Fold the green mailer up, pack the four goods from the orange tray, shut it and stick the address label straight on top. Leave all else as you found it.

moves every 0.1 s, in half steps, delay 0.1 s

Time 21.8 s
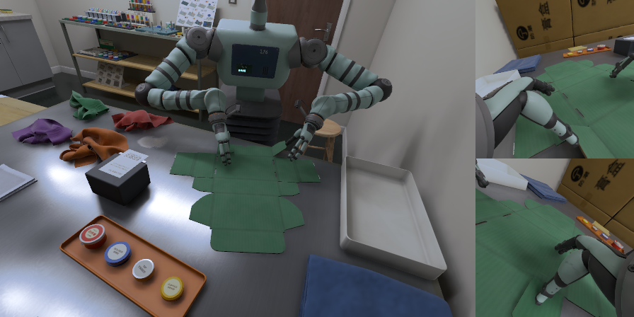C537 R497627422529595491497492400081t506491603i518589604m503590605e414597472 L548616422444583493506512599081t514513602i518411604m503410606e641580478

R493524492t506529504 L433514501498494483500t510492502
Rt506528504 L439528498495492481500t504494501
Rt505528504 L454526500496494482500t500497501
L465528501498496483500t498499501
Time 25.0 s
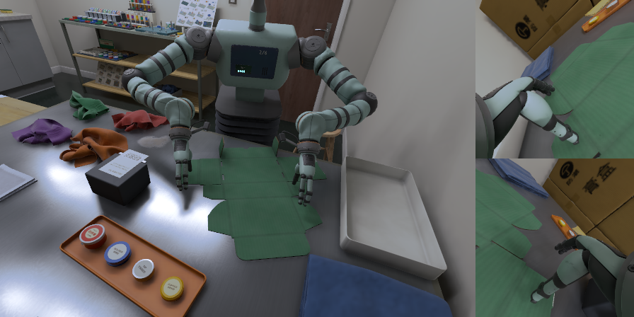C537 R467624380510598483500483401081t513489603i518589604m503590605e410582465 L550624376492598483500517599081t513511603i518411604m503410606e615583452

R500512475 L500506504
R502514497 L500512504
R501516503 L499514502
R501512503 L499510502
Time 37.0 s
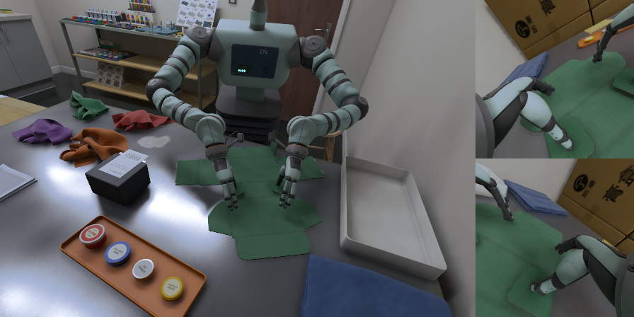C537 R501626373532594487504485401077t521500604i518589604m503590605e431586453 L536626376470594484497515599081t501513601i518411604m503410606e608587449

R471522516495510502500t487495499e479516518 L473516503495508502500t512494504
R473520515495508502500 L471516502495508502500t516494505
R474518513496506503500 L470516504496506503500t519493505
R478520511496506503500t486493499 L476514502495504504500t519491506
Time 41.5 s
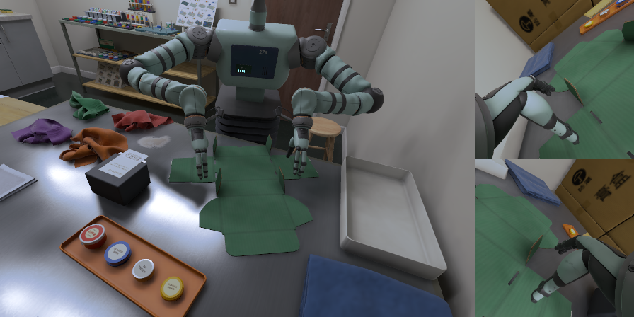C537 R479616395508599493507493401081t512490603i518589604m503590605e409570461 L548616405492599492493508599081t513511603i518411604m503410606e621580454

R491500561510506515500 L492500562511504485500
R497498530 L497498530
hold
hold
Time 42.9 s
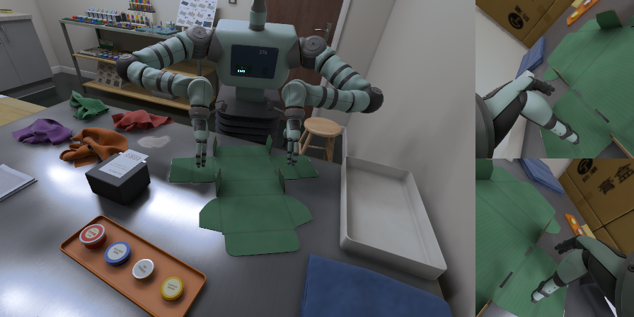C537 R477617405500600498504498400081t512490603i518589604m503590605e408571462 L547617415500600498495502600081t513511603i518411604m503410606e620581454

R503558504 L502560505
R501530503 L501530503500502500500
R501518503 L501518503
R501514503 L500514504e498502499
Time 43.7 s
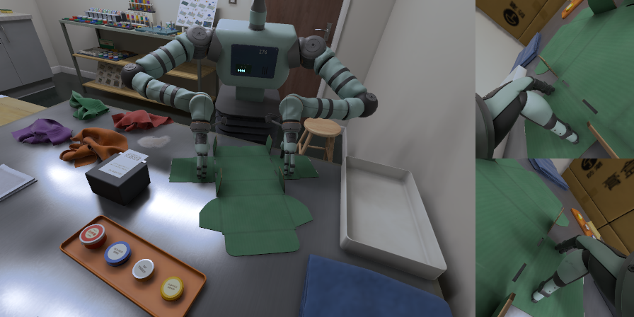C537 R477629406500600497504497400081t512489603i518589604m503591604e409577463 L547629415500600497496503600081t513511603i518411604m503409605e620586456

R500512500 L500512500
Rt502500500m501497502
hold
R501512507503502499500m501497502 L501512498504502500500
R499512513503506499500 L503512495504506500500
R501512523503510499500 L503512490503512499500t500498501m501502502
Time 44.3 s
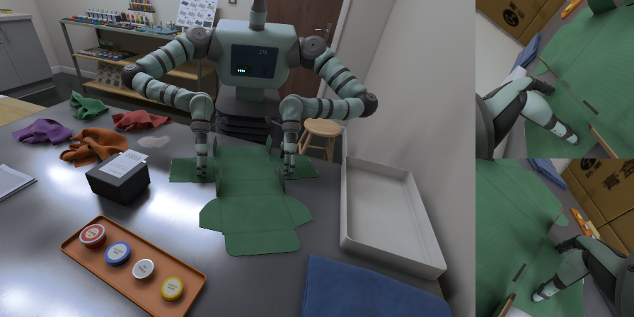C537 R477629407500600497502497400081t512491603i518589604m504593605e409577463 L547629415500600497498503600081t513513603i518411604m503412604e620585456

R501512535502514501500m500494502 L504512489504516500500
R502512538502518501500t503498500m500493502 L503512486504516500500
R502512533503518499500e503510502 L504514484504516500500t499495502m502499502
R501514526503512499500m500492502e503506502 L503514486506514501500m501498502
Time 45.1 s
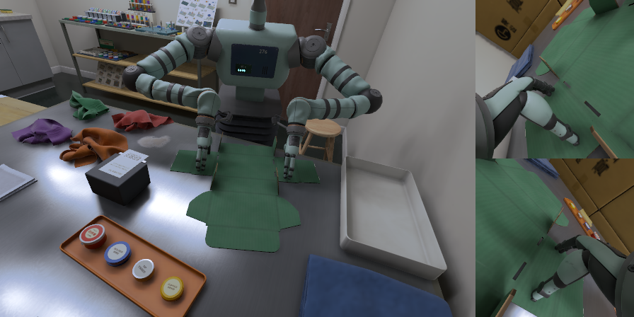C537 R477629415500600497487497401081t513490603i518589604m504592605e410579464 L548629411500600496514504599081t513512603i518411604m504412605e623583458

Lt499494502m501496501
R500508504t502497499m500489502 L501510498t499493502m500495501
R500490504 L501490498
R498470499500500500500m500490502 L502470492t500494502m500496500
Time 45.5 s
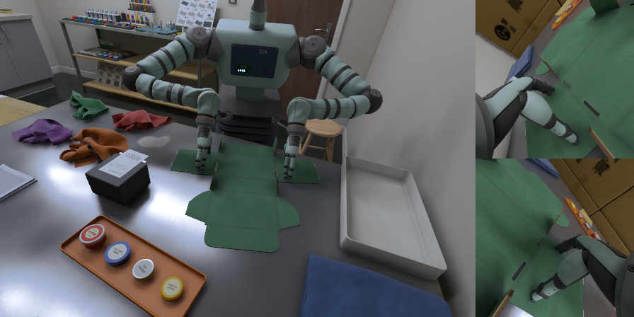C537 R477628416500600498487498401081t514489603i518589604m503589605e410579464 L548628411500600496514504599081t512510603i518411604m504410606e623583457

R487464465491496495500t499500500m500497501 L505466462495498509500t501498501m500500499
R475472431482492487500t498502501m500505499 L510474432487494515500t501503499m500502499
R469480416478490486500m500507499 L515480417483492518500t501505499
R469484409478488486500m500506499 L514484409480492519500m500502500
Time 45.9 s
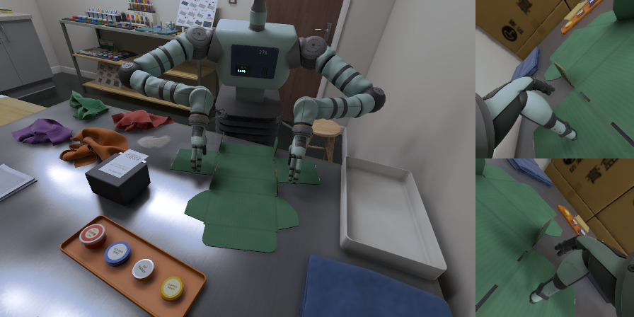C537 R474623405506599490490490401081t513488603i518589604m503585606e407576465 L550623399493599491510510599081t513507604i518411604m504409605e624580457

R471488405480490486500e497496501 L511488407482494515500
R475492406483492490500e510498487 L505492409486494513500
R484498406489496499500e530502471 L494498409491496504500e457502467
R492502404495500504500e548502456 L482502410495498497500e438496456
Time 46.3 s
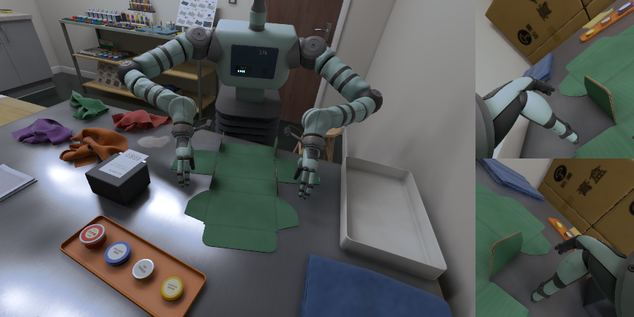C537 R468621380514597478496478402081t513490603i518589604m503589606e408575464 L551621376484597480504521598081t513510603i518411604m504410605e619581453

R496504401497502505500e561500449 L478504409497498494500e425494453
R498506402499502506500 L478506409497498494500e418492454
R497506404499502506500 L478506409497498494500
R498504409499502506500 L478504417498498495500
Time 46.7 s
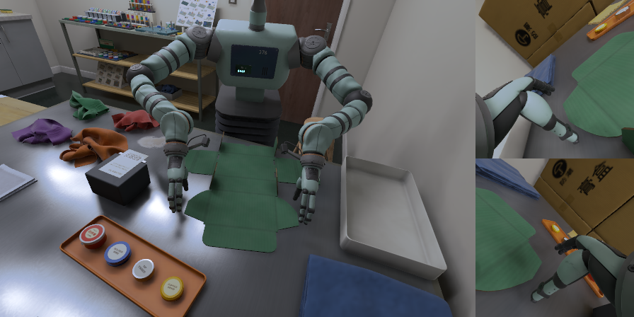C537 R467623358510597478496478402081t513490603i518589604m503589606e423574452 L546623355488597479504522597081t513510603i518411604m504410606e602579443

R499506444 L486506451498498495500
R500510484 L496510486
R501512503 L499510502
R503512506 L500510504
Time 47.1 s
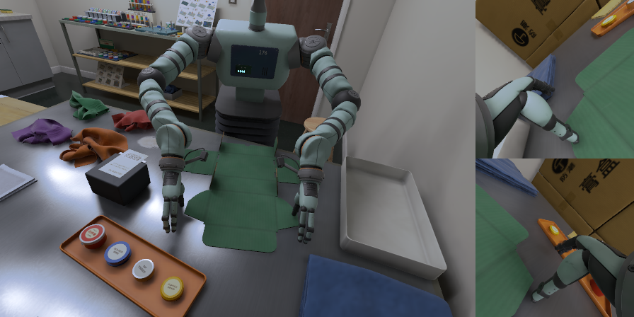C537 R467626351508597478496478403081t513490603i518589604m503589605e430574449 L545626348491597478504522597081t513510603i518411604m504410606e594578440

R503508504499500502500 L500508504
R499502502
Lt500501500
hold
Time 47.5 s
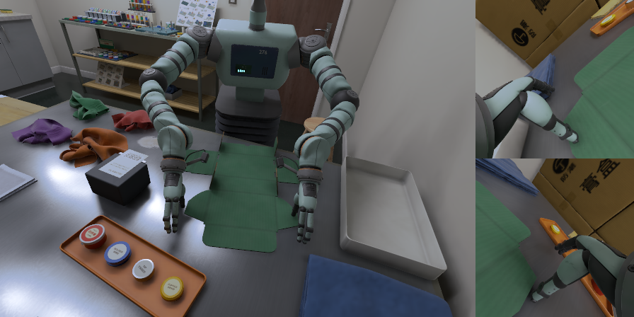C537 R467627351507597477496478403081t513490603i518589604m503589606e431575449 L544626348491597478504522597081t513510603i518411604m504410606e593579440

L499506502
R497502505498504499500 L492514498499504502500
R497502510499506497500 L487520495499506502500
R505502507498502487500 L489522499498504499500
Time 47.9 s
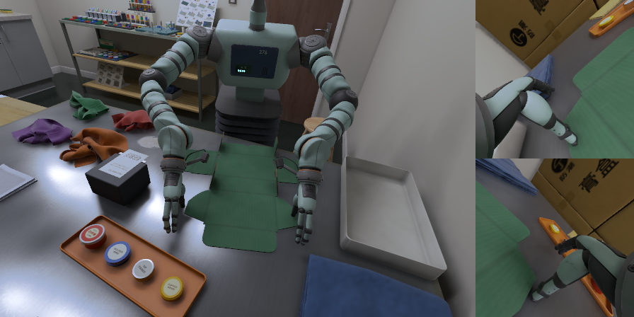C537 R467627352508597477494478403081t513491604i518589604m503589606e430576449 L543627347490597480506521598081t509512602i518411604m504410606e591578440

R513504501498496476500 L493520501t504499501
R517504498499492469500t501498500 L496520500t507498501
R517504498498492471500 L496520500t509498502
R513504498496496482500t505500500 Lt510497502
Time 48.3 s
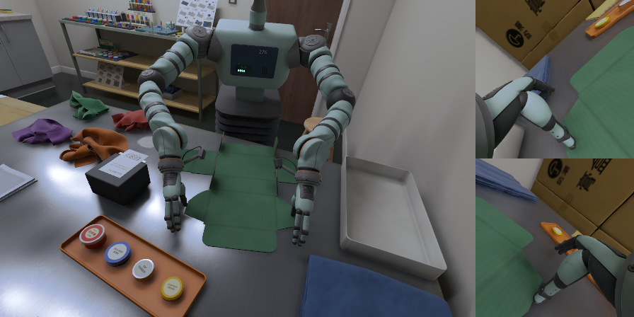C537 R470627352527593477494478403081t507489602i518589604m503589606e428577451 L542627347490598481508520598081t506513601i518411604m504410606e589578439

R510504499497500489500t508500501 Lt512496503
R507502499498498483500t510500501 Lt514496503
R504500500497494473500t512501502 Lt515495503
R503498499497494469500t514501502 Lt517495503
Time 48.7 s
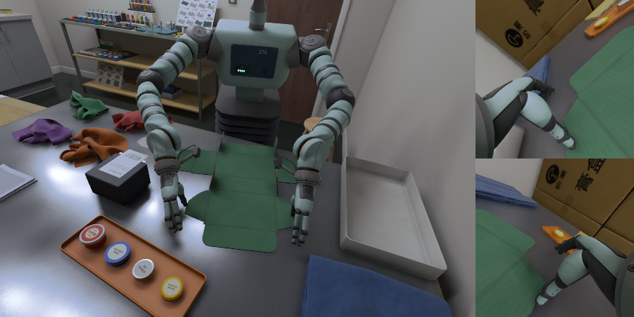C537 R470626352537590478495478403081t505489602i518589604m503589606e428578451 L542627347490598481508519598081t506513602i518411604m504410606e589578439

R504494497497496469500t516501502 Lt517494503
R506490497494498469500t517501502 Lt518494503
R509486496495498472500t519502502 Lt518493503
R515484497499498481500t520503502 Lt518492503
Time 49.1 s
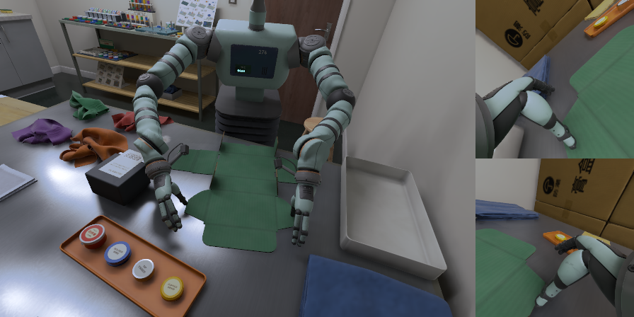C537 R470625352557579478494477403081t505487601i518589604m503589606e426581453 L542627347491598482508519598081t508513602i518411604m504410606e589578439

R522482498499502493500t521505502e504492493 Lt519492503
R527478497500504500500t521507503e499474490 Lt520491503
R534476496500506504500t523508503 Lt520490503
R542478494501506507500t522510503 L500518500
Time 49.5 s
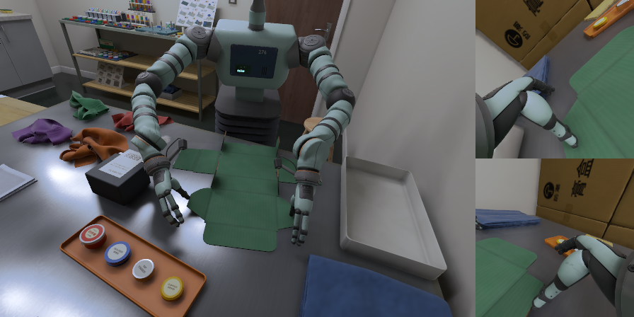C537 R472619352558578479495477403081t509484601i518589604m503589605e425577452 L542627347491598481509519598081t511513602i518411604m504410606e589578439

R552484493501506510500t523511503 L501518498t519489502
R560498490501508514500t519512503 L502518497
R561510489499510518500t511510502 L504520497
R551510487497510517500t503506501 Lt512490502
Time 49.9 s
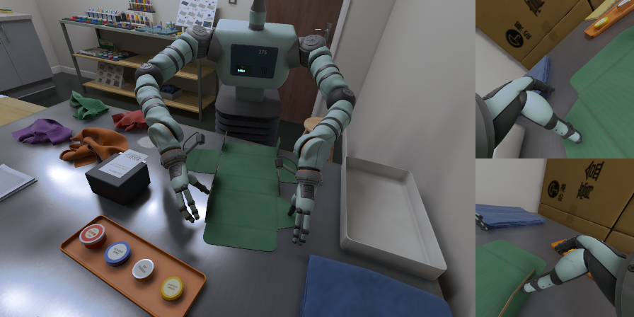C537 R484617352549584479495478402081t530493604i518589604m503589606e430571448 L543627347490598481508519598081t519512603i518411604m504410606e590578439

R543514492497508517500t499503501 Lt510489502
R537522496499506518500t495501501 Lt508489502
R531528497502504517500t495499500 Lt508489502
R524528498502504517500t492498500 Lt507489503
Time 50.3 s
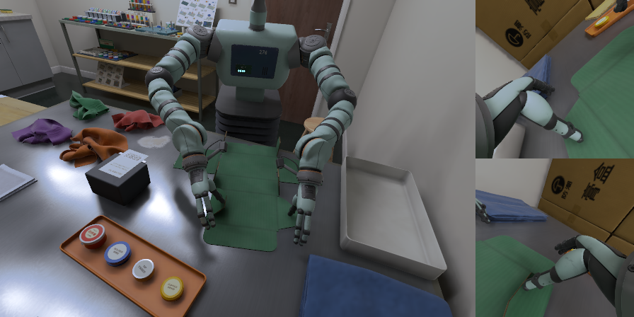C537 R492622351537590477494478403081t528495604i518589604m503589605e439574445 L543627347490598482508519598081t519512603i518411604m504410606e590578439

R517526498500504516500t491497500 L497520498t507489503
R507526499499504511500t490496500 Lt506488503
R500524500500502504500t492496499 Lt504488503
R497526501t491496499
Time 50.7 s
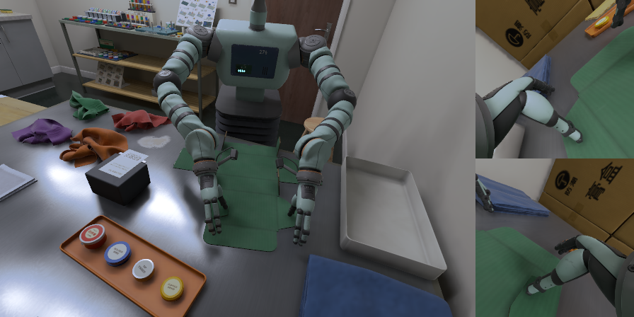C537 R494625351530593477493478403081t524493604i518589604m503589605e444575445 L543627348490598481508520598081t518511603i518411604m504410606e590578439

Rt489495499 Lt503489503
Rt487493498 Lt502489502
Rt485491497 Lt502489502
Rt484491497 L500518496t501489503
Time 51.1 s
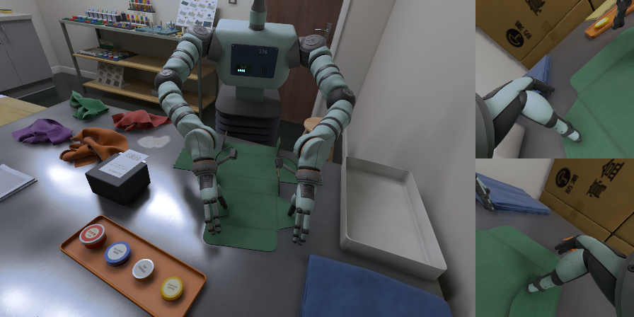C537 R494625351530593478493479402081t523495605i518589604m503589605e444575444 L542626348490598481507520598081t516511603i518411604m504410606e589578439

R498524495t482490496 L503502495
R498524492t480489495 L511486492t500489503
R495522493t479490495 L537482491493502501500t499491502
R493522496t476492495 L557486497t497502499
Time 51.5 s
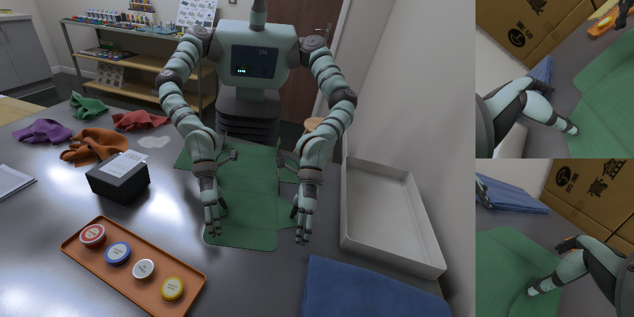C537 R494625349531593479493481402081t522490603i518589604m503589605e445574444 L545625347490597480507521598079t517502606i518411604m504410606e591578440

Rt474494495 L541496500497502501500t497508498
Rt473496495 L512508502t497510498
Rt475498495 L497512501
Rt478501496 L494512499
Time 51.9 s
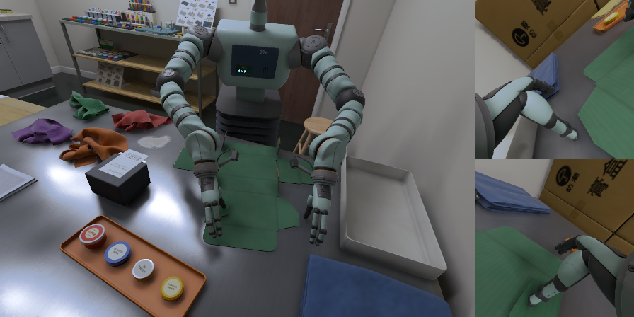C537 R494625349530593479492481402081t513483601i518589604m503589606e446574444 L552626347489597479508522597081t514509604i518411604m504410606e597578441

Rt482504498 L493508501
Rt485507499 L490502501501500503500
Rt487509501 L485502503502504513500
R494520499t488511501 L478504502502506524500t501501500
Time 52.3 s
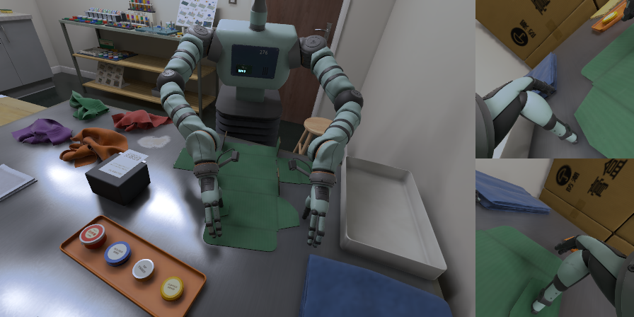C537 R494626349529593479492481402081t508481599i518589604m503589605e446574444 L550627347485597479509522597081t512510603i518411604m504410606e596579441

R494520499t489512502 L478504502502506529500
R494520499t490514503 L480504503502506529500e501504503
Rt492515503 L484504500501504519500
R493520496t493516504 L489504499500502509500t508500501
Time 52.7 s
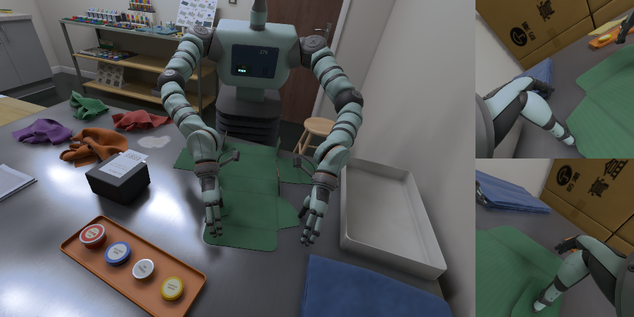C537 R495626350529594480493481402081t506482600i518589604m503589605e447574444 L547626347467593482509522597081t506511602i518411604m504410606e597580442

Rt495517505 L493504501501502514500t510499501
Rt496519505 L494502499503504527500t512499502
Rt497520505 L497498498503506531500t513499502
Rt498521506 L497494498502506533500t515499502
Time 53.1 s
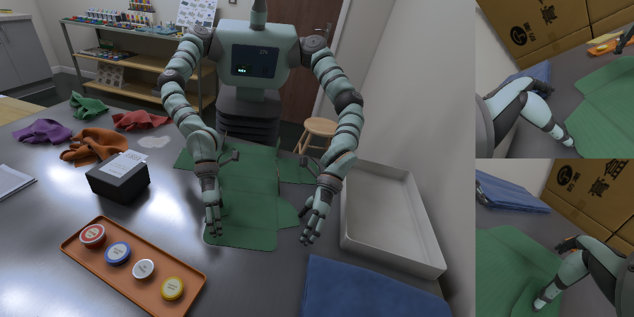C537 R495626350529594480493481402081t508483600i518589604m503589605e446574444 L547626347452586486510522597081t506511602i518411604m504410606e598582443

Rt498522506 L492490498501504531500t516498502
Rt499524506 L489488499500502528500t517498502
Rt501524506 L484486500501502519500t517497502
Rt503525506 L479486500t517496502
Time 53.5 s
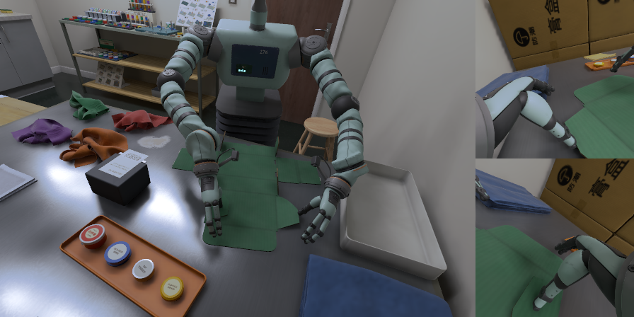C537 R494625350529594480494481402081t506485601i518589604m503589605e446574444 L546623347436576489510523597081t508512602i518411604m504410606e596585444

Rt505525506 L475482500501496498500t517495502
Rt506525506 L468478500501494494500t518495502
R497522494t507525506 L458478502500494491500t518494502
R495522493t509526506 L448486503500494488500t519494502
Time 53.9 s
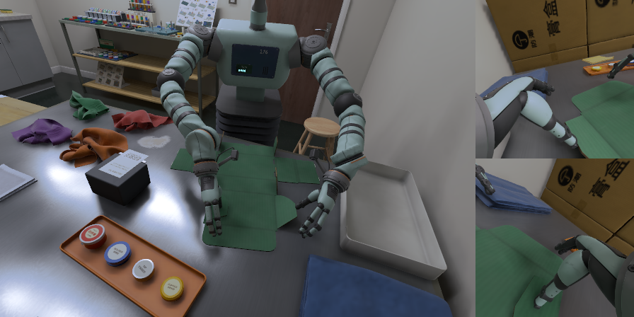C537 R494625350528594480494481402081t506487601i518589604m503589606e446574444 L544618348439579488510522597081t510513602i518411604m504410606e598582443

R493522492t510526506 L438498504498494487500t518494502
Rt510526506 L436512503497492485500
R497522489t509526505 L444516498495492484500t504498500
Rt507526505 L455518498496494482500t501499500e465490489
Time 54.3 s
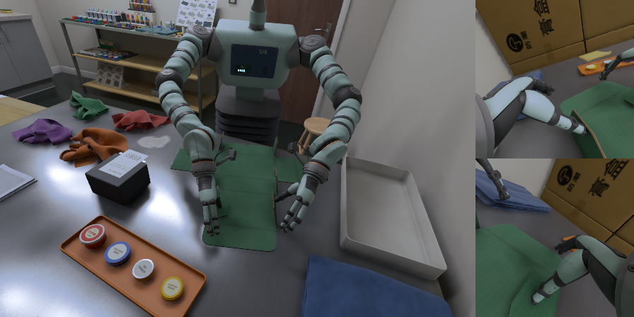C537 R493626350529594480494481402081t513489603i518589604m503589605e445574444 L531617349450586486510522597081t528507604i518411604m504410606e593577440

Rt505526505 L463524500496494482500t499501500
L469528503498494483500t497501500
L476528502498494483500t496502500
Rt504524504 L484526500498496483500t494503500
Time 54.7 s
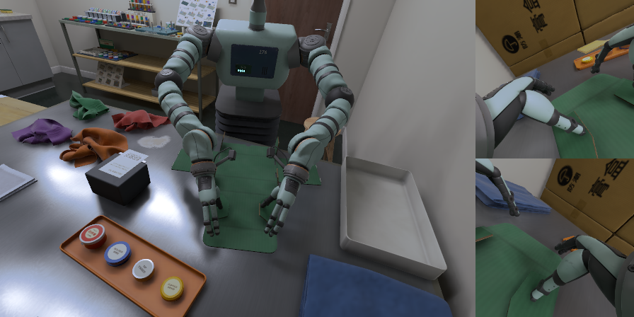C537 R493626350529594480495481402081t514490604i518589604m503589605e445574444 L524623349463591482509522597081t525508604i518411604m504410606e586577438

L492522498499498490500t494503499
Rt503523504 L499518497t493503499
Rt502522503 L503514499t492503499
Rt502521503 Lt490503499
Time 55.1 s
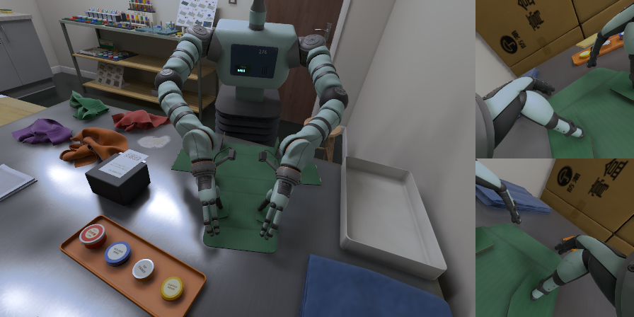C537 R493625350529593480495481402081t514491604i518589604m503589606e445574444 L523625349467593482509522597081t522509604i518411604m504410606e583577438

Rt502520503 Lt488504499
Lt487504498
Rt502520503 Lt485505498
Rt502519503 Lt484505497
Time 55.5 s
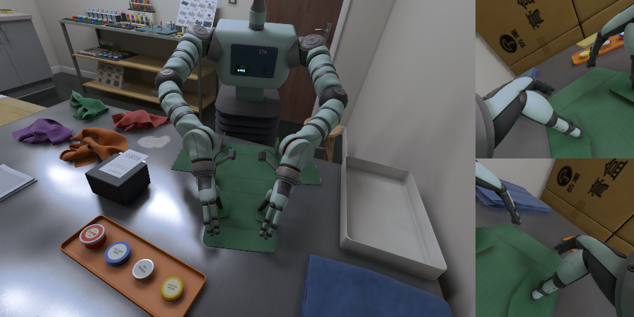C537 R493625350529593480494481402081t514491604i518589604m503589605e445574444 L522625350467593483509521597081t519509604i518411604m504410606e582577438

Lt483504497
Rt501519503 Lt484503497
Lt485502497
Rt501518503 Lt486501498
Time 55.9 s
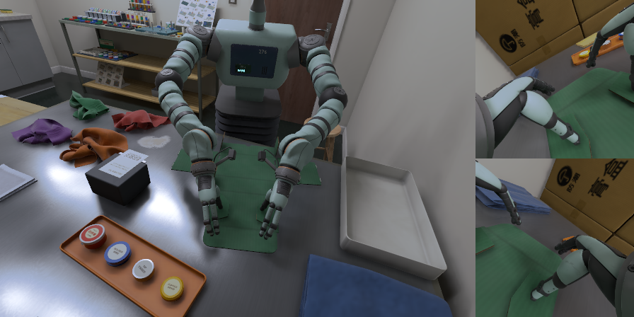C537 R493625350529593480494481402081t514491604i518589604m503589606e445574444 L522625350467593483508521597081t513512603i518411604m504410606e582577438

Rt500518503
Lt489499499
Rt500517503 L505514496t492498499
L505514496t493497500
Lt495497501
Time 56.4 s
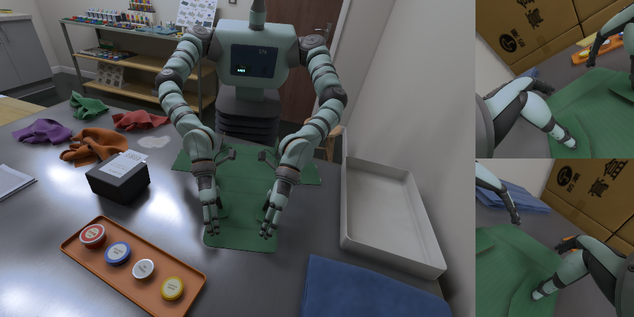C537 R493625350529593480494481402081t513491604i518589604m503589605e445574444 L522625350467593483509521597081t508514602i518411604m504410606e582577438

Lt496496501
Rt500516503 Lt497496501
Lt498495501
Lt498495502
Rt500515503 Lt499494502
R502520492 L503512495t499493502
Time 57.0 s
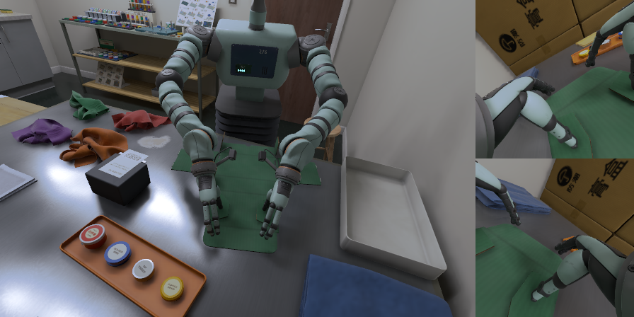C537 R493625350529593480494481402081t513490603i518589604m503589605e446574444 L523625350467593483509521597081t510513602i518411604m504410606e582577438

R502510492t500515503 L503500495t499493502
R499496493492502498500t500514503 L503488495t500492502
R499478497491500492500t501513503e480494503 L505474491498500508500t500493502
R496462507492500486500t500507501e468486505 L510464494498500515500t502496501
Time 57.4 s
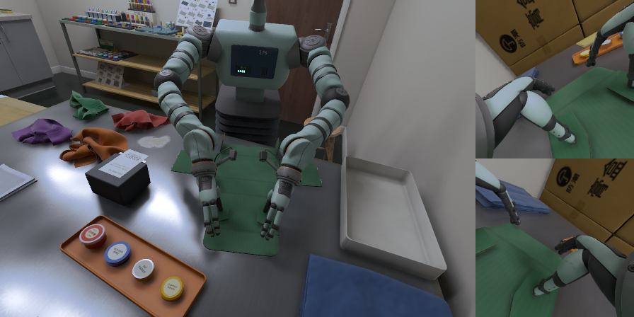C537 R493624349531592478494479402075t513501606i518589604m503589605e443573444 L523623348465592483508521597081t509507604i518411604m504410606e584576438

R474450513494500490500t500501500e458484509 L530456501t502499501
R453454515497500498500t500496499e456482509 L551458503t502500500
R434472511500502509500t500490498 L568472502499498490500t502503500
R429488508501504519500t500488498 L572488499499494481500t502504499
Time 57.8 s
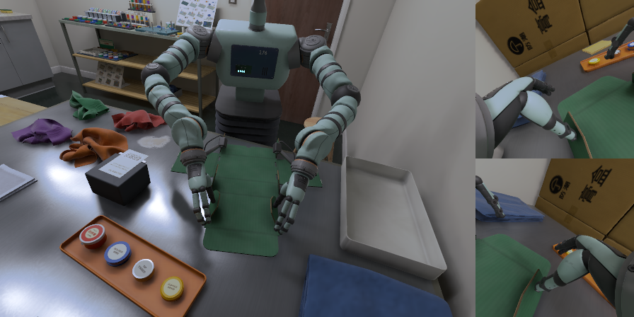C537 R486615351534591476493477403075t513501606i518589604m503589605e434570446 L532615347463591482507522597081t511506604i518411604m504410606e591574438

R453496506503502515500t500490498 L545496498499496486500
L516498500
hold
L500498504
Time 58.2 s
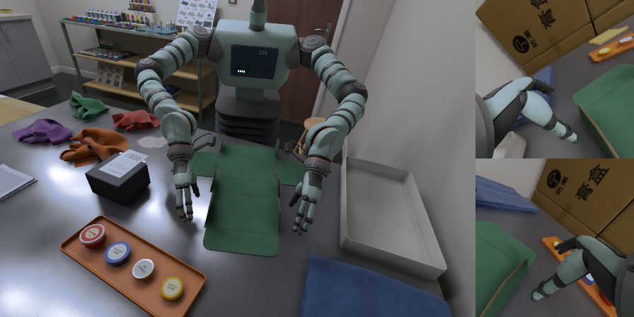C537 R477615351526594477493478403081t513490604i518589604m503589606e429567447 L540615346471594481507522597081t513510603i518411604m504410606e597572439

Lt500501500
hold
L500500504
R502500505
hold
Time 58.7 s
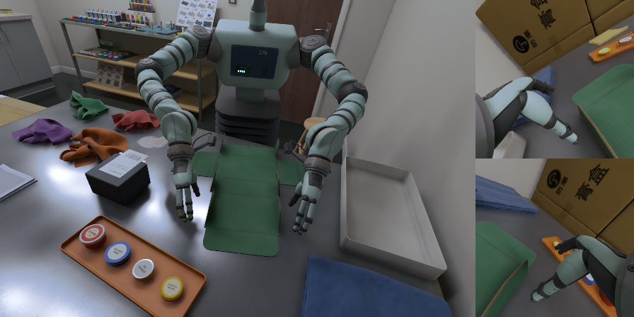C537 R478615351526594477493478403081t513490603i518589604m503589606e429567447 L540615347471594481507522597081t513511603i518411604m504410606e597572439

hold
hold
R486492541501502503500 L510472524506512494500t500493501i500505501m500506500
R472486578504502505500 L516448548510524487500t500488501i500511501m500511500
R466482593506502506500 L507446568509530484500t500487501i500512501m500511500e544458507
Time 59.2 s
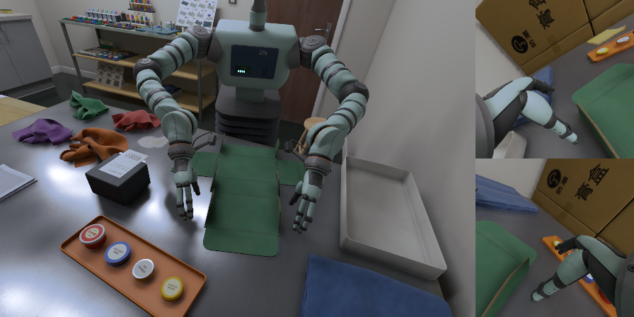C537 R475614357524594477493478403081t513490603i518589604m503589605e421566451 L541611350473595485514519597081t513508604i518414605m504413606e602568440

R466484593508502507500 L493462581509532484500i500512500m499511500e542466512
R462496589507500508500 L480480588508532486500t500493501i500511500m499512500e533480511
R457510584505500507500 L470494591504532489500i500511500m500512500e526490510
R453520579505502507500 L466498593502532488500t500498498i500511500m500512500
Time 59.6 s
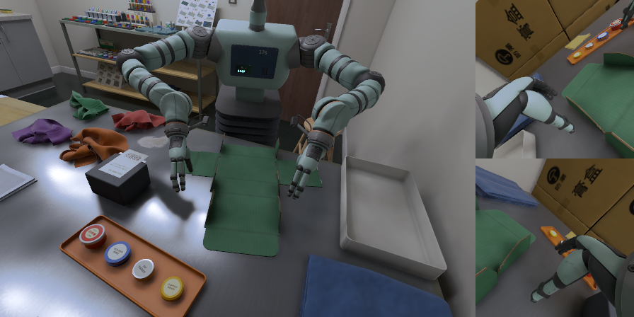C537 R467613376519596480493481402081t513490603i518589604m503589605e406563462 L539605367481598495538512592054t513495606i518429606m503428606e611562443

R450528577504502509500 L465498595502532488500t500495499i500510500m500511500
R447530578502502508500e457492552 L465500595502530488500t500492500i500506500m500506500
R447532578502500508500 L463506594502530488500t500490500i500504500m500504500
R448532576501500510500 L457520588501528489500t500489500
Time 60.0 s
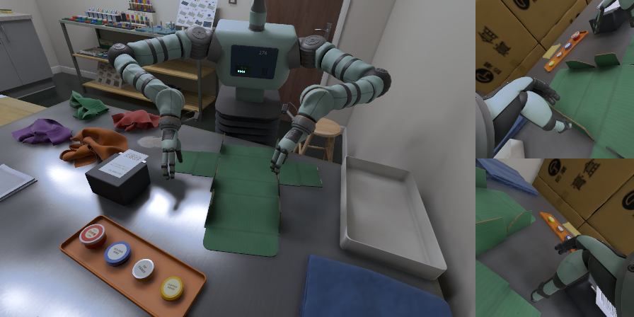C537 R455619393513597481492482402081t513490603i518589604m503589605e396561474 L531606388490599499558507581037t513489605i518440606m503439606e614561444

R454528570502502508500 L454534582501524489500t500493499i500507499m500504499
R472516542 L455544576501522489500t500499500i500501500m500501500
R492504514501500503500 L458552566500520491500t500496499i500501499m500501499
R501500503501500503500 L473570544501512494500t500499500i500497500m500499500
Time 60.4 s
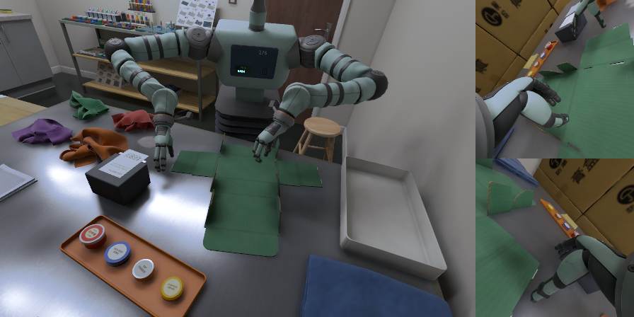C537 R447624404508598481493482402081t513490603i518589604m503589605e391561482 L521614405498600500572502569027t513482605i518444605m503442605e609566443

L490580522499506497500
L497558510
L500530504
L502516501500500500500
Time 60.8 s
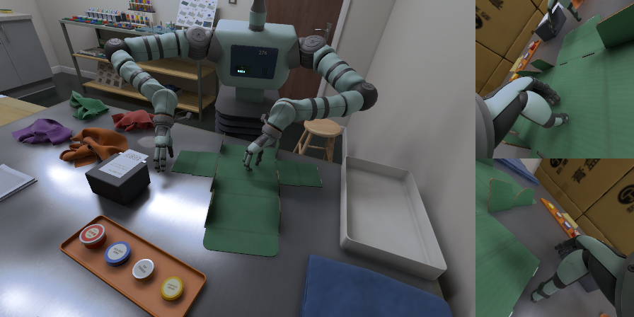C537 R447624404507598482493482402081t513490603i518589604m503589605e392561481 L518628409500600500576500566026t513481604i518442605m503441605e607574444

L503520502t500499500
L503522502
hold
hold
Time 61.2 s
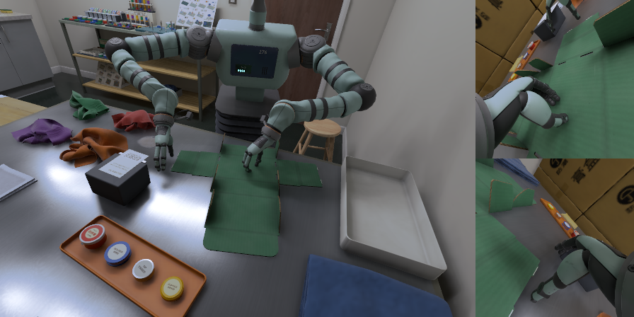C537 R447624405507598482493482402081t513490603i518589604m503589605e392561481 L518628409500600500576500566027t512481604i517441605m503441605e607574444

Lt501495500i500502500m500501500
Lt501491498i500505499m500503499
Lt501488498i500507499
R500496496
Lt501489498i500506499
